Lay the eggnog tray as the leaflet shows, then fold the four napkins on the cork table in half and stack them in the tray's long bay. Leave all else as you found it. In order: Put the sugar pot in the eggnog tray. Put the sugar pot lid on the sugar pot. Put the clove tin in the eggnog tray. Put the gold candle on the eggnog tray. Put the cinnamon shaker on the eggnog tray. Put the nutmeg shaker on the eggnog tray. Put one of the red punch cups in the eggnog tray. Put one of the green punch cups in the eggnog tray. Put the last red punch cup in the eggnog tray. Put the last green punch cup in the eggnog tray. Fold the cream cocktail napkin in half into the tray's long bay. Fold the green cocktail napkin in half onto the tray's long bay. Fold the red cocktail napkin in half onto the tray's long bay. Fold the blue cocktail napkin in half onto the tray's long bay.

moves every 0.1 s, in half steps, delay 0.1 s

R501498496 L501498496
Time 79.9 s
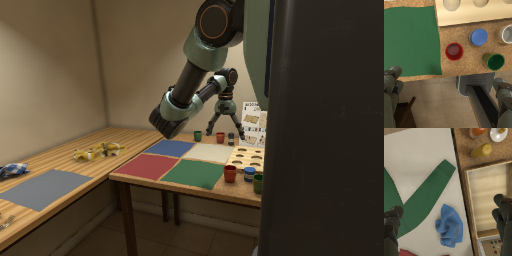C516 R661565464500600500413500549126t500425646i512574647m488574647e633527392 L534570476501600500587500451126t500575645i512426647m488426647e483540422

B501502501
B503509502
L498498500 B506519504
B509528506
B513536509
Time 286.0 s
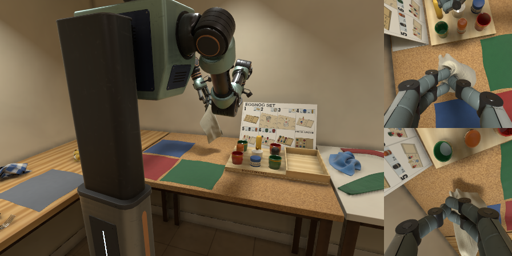C516 R556559552488594531437517424000t500496645i512505646m488506646e533536466 L522553568538592485447508415000t500508646i512495648m488495646e456521514

R524496485500496492500 L519498488497494495500
R522498487500496492500 L517498488495494495500
R519496488500496492500 L516496487495494495500
R517496490 L511498490
R513498491501498496500 L508498492499498498500
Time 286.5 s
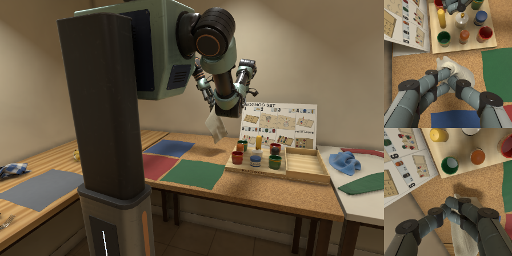C516 R563559548494595530442522421000t500496645i512505646m488506646e536537465 L528552565542589484453507412000t500508646i512495648m488495646e458521512

R510498494501498496500 L508498494499496498500
R507498496 L506498493
hold
hold
hold
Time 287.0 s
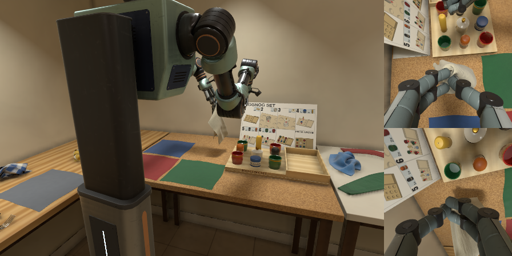C516 R566559547496595531444523421000t500496645i512505646m488506646e537537464 L531552564544589484455506411000t500508646i512495648m488495646e459521511

R497496497
hold
hold
R499498498
hold
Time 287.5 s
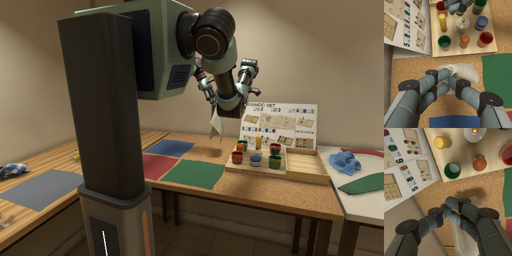C516 R566559547496595531444523421000t500496645i512505646m488506646e537537464 L530552564544588484455507411000t500508646i512495648m488495646e459521511

hold
hold
hold
hold
hold
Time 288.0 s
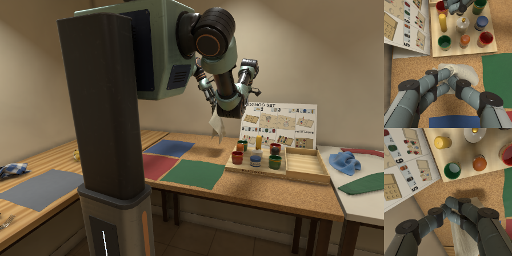C516 R566559547496595531444523421000t500496645i512505646m488506646e537537463 L530553564544589484455507411000t500508646i512495648m488495646e459521511

hold
hold
hold
hold
hold
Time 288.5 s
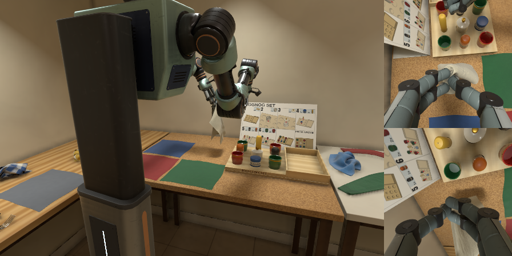C516 R566559547496595531444523421000t500496645i512505646m488506646e537537463 L530553564544589484455507411000t500508646i512495648m488495646e459521511

hold
hold
hold
hold
hold
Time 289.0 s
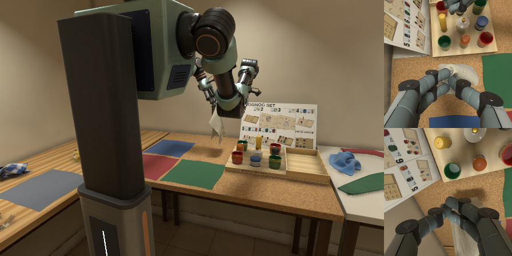C516 R566559547496595531444523421000t500496645i512505646m488506646e537537463 L530553564544589484455507411000t500508646i512495648m488495646e459521511

hold
hold
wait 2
R498506500e501506504 L499506498e499504506
R499522498e501522504 L499522498e499520506
R499538498e501536502 L499538498e499534506
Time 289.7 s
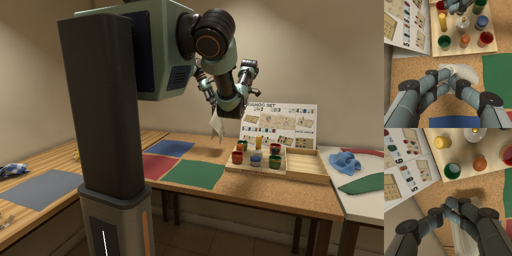C516 R566560547496595531444523421000t500496645i512505646m488506646e537538464 L530554564544588484455507411000t500508646i512495648m488495646e459522511

R498544500e500540502 L498544500e499538504
R498544500e500540502 L498542500e499538504
R499534498e501536504 L497534497e499536506
R499516498e503520505 L497516497e500520506
hold
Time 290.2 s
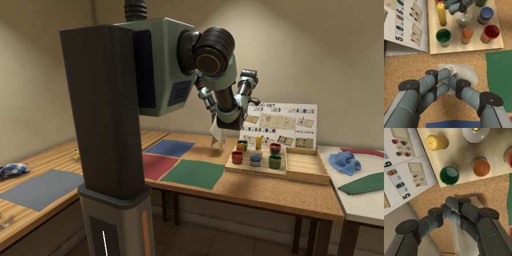C516 R566571547496595531444523421000t500496645i512505646m488506646e537549463 L530565564544589484455506411000t500508646i512495648m488495646e459532511

hold
hold
hold
hold
hold
hold
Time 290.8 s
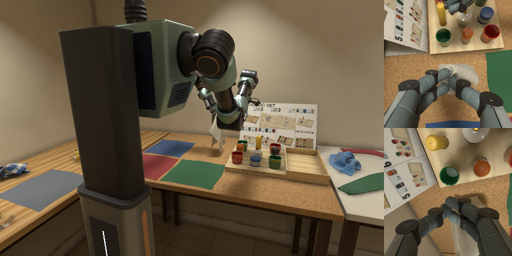C516 R566571547496595531444523421000t500496645i512505646m488506646e537549464 L531565564544588484455506411000t500508646i512495648m488495646e459533511

hold
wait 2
R497500497498498500500t500501499i500499499m500501500 L497500497504508499500
R494504499t500491501i500509501m500509501 L497504497509516498500
R494506499496498499500t500476501i500517500m500522501 L499506498509520496500
R494508499496498499500t500472501i500529501m500526501 L499506498509520496500
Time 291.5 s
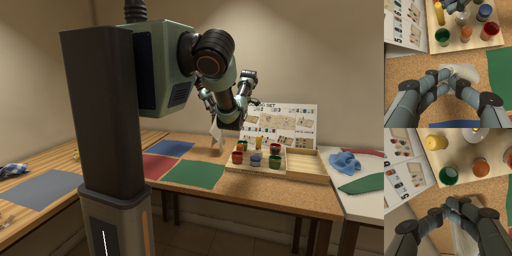C516 R566572547496595530444523420000t500495645i512506646m488508646e537549464 L530565564544589485450510414000t500508646i512495648m488495646e459534511

R494506499496498499500t500478500i500524500m500521500 L497504497511520499500
R492506498496498499500t500486499m500513499 L497506495511520499500
R492506500496498499500i500508499 L497506495511520499500
R492508500496498501500m500503500 L497506497509520498500
R492508500496498501500 L499506498509520498500
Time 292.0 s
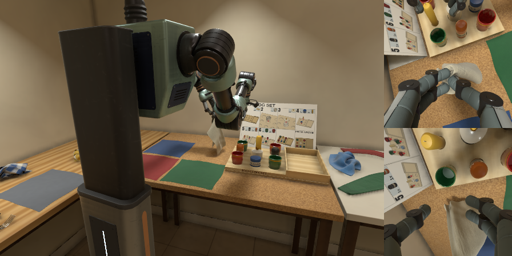C516 R564574547496597526446520418052t500465646i512534647m488534646e536549465 L530568564542589485435518426000t500508646i512495648m488495646e459534511

R492508500496498499500 L499506498511520497500
R492506500496498499500 L497506497511520497500
R494504499496498499500 L495508497511520499500
R492506498496498499500 L495510497511520499500
R492506500496498501500 L497514497509520498500
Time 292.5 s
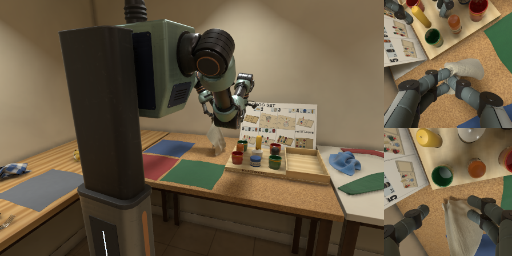C516 R563577547495597522448516416055t500464645i512536646m488536647e535548466 L530570564541590485423526442000t500508646i512495648m488495646e459535510

R492506500496498501500 L496518499508516500500
R491504502496498499500 L491522502506512501500
R489504501498498500500 L487526501503506503500
R490504500498498500500 L485528502503500503500
R490506500496498499500 L483528504503494505500
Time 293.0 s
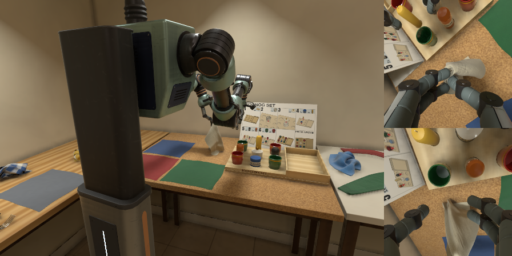C516 R561579548495598518449513415055t500464645i512536646m488536647e533547468 L529576565539591485416529455000t500508646i512495648m488495646e458536510

R490504500 L480526505500490506500
R492504500498498500500 L478524507500488508500
R490504500498498500500 L476524506502486509500
R489504501498498500500 L476522506502484509500
R489504501498500500500 L476522506502484509500
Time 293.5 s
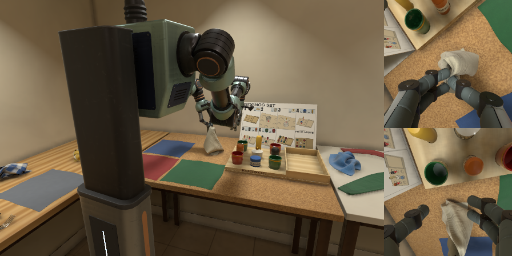C516 R559581548495599516451511414055t500464645i512536646m488536647e532546469 L523584567534593490418524448000t500508646i512495648m488495646e456539509

R489504501498500500500 L475522508502484509500
R489504501498500500500 L476524506500484510500
R489502501497498497500 L475522508500484510500
R489502501 L475520508502484509500
R489502501 L473520508502482509500
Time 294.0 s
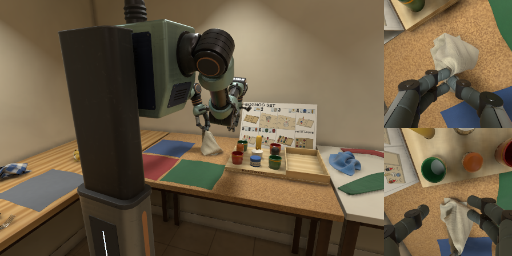C516 R556582549496599513452509413055t500464645i512536646m488536647e530546470 L517591569527596495425518436000t500508646i512495648m488495646e455541508

R490502500498500500500 L473518508502482507500
R490502500 L471518507502482507500
R489502501498498500500 L471518507502480507500
R489502501498498500500 L473514508502480507500
R489502501498500500500 L476514506502482507500
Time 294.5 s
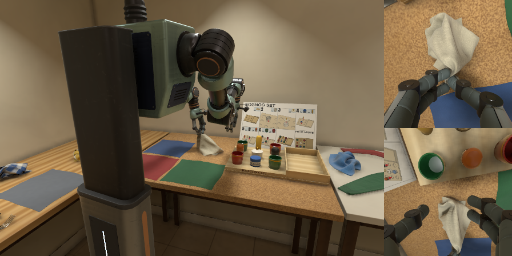C516 R553584550496599511453508412055t500464645i512536646m488536647e528545471 L510596572520598501437514424000t500508646i512495648m488495646e452545506

R489502501498500500500 L480512505502484507500
R489500501 L483510504503486505500
R491500502499498498500 L483508504501488504500
R492502500 L485506502501490502500
R492500500498500500500 L489504501501492502500
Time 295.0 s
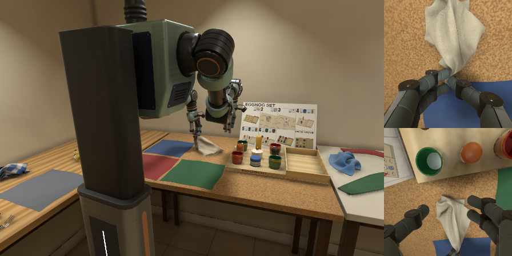C516 R551585551497600509453507412055t500464645i512536646m488536647e526544472 L504600574515599505448512416000t500508646i512495648m488495646e451546505

R494500499 L492504500501494502500
L494500500
hold
R499498498 L499498498
hold
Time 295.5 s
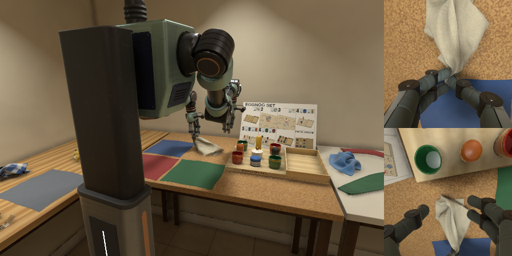C516 R550585551497600508453506412055t500464645i512536646m488536647e526544473 L503601575513599507451512414000t500508646i512495648m488495646e450547505

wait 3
L499492498499500498500
L497488497497498495500
L495484497495498495500
L495482497496498493500
L495478497496498491500
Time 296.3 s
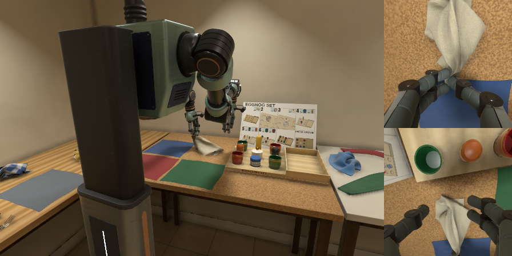C516 R550585551497600508453506412055t500464645i512536646m488536647e526544473 L502599575516599504453511413000t500508646i512495648m488495646e449547505

L493478494494498490500
L495478497494498490500
L495480497494498492500
L495480497494496492500
L495480497494496490500
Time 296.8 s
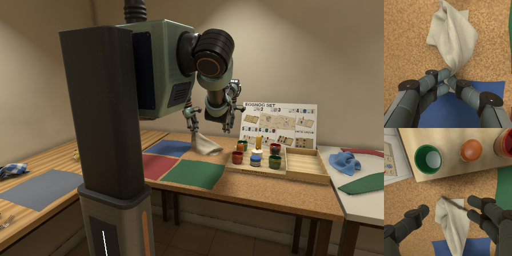C516 R550585551497600508453506412055t500464645i512536646m488536647e526544473 L501594574524597500455511411000t500508646i512495648m488495646e446549506

L495482495496498493500
L495484495495498495500
L497486497495498495500
L496490499497500495500
L499494498
